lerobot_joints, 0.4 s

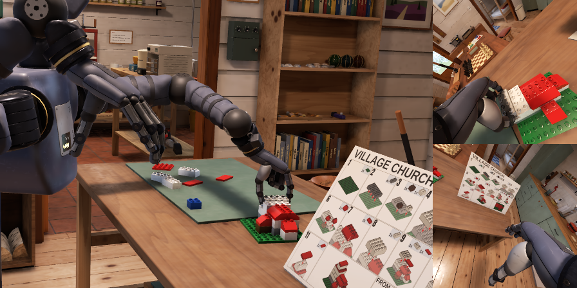R joints 101 105 -56 112 -81 96 -170, 327 -501 1110, 0 0 -100, 100 0 0, 96, tips 15 -12 123, 21 106 124, 4 106 125, -13 107 122, -28 104 102. L joints 94 34 -102 96 55 -74 87, 619 143 866, 0 -2 -100, -96 -28 0, 34, tips 15 -18 124, 14 -90 126, 6 -45 62, -10 -43 56, -22 -42 51. Torso joints 594. Base. Camera 485 -1348 1295, -1 98 -19, 100 2 5
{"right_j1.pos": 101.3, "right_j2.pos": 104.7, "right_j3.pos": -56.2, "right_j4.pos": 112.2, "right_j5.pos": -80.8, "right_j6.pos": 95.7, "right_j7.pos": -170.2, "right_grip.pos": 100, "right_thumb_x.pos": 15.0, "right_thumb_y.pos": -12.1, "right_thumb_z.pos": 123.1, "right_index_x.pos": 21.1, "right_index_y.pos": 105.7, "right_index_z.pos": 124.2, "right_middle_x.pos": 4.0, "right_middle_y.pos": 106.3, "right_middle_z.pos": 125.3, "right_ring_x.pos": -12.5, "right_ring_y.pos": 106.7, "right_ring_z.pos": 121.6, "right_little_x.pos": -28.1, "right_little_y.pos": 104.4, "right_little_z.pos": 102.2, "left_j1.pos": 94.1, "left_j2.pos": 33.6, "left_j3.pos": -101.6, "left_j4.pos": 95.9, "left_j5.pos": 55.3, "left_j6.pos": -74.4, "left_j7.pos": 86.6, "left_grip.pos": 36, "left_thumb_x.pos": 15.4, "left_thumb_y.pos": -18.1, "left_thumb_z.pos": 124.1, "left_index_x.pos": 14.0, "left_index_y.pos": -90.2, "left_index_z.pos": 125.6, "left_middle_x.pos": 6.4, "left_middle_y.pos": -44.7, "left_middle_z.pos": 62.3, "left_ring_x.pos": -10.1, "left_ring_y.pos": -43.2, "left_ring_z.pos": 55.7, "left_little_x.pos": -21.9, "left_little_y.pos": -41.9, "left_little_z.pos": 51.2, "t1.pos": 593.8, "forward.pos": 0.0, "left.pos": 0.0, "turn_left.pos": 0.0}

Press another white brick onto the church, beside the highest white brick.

{"right_j1.pos": 101.2, "right_j2.pos": 104.3, "right_j3.pos": -56.1, "right_j4.pos": 112.0, "right_j5.pos": -80.9, "right_j6.pos": 95.9, "right_j7.pos": -170.0, "right_grip.pos": 100, "right_thumb_x.pos": 14.9, "right_thumb_y.pos": -12.0, "right_thumb_z.pos": 123.1, "right_index_x.pos": 21.1, "right_index_y.pos": 105.6, "right_index_z.pos": 124.3, "right_middle_x.pos": 3.9, "right_middle_y.pos": 106.3, "right_middle_z.pos": 125.3, "right_ring_x.pos": -12.6, "right_ring_y.pos": 106.7, "right_ring_z.pos": 121.6, "right_little_x.pos": -28.2, "right_little_y.pos": 104.3, "right_little_z.pos": 102.2, "left_j1.pos": 92.7, "left_j2.pos": 33.2, "left_j3.pos": -101.8, "left_j4.pos": 94.6, "left_j5.pos": 55.7, "left_j6.pos": -73.7, "left_j7.pos": 85.8, "left_grip.pos": 20, "left_thumb_x.pos": 17.5, "left_thumb_y.pos": -47.1, "left_thumb_z.pos": 116.1, "left_index_x.pos": 17.1, "left_index_y.pos": -58.7, "left_index_z.pos": 122.8, "left_middle_x.pos": 6.4, "left_middle_y.pos": -44.7, "left_middle_z.pos": 62.2, "left_ring_x.pos": -10.2, "left_ring_y.pos": -43.5, "left_ring_z.pos": 55.5, "left_little_x.pos": -21.2, "left_little_y.pos": -41.0, "left_little_z.pos": 51.8, "t1.pos": 592.9, "forward.pos": 0.1, "left.pos": 0.0, "turn_left.pos": 0.0}
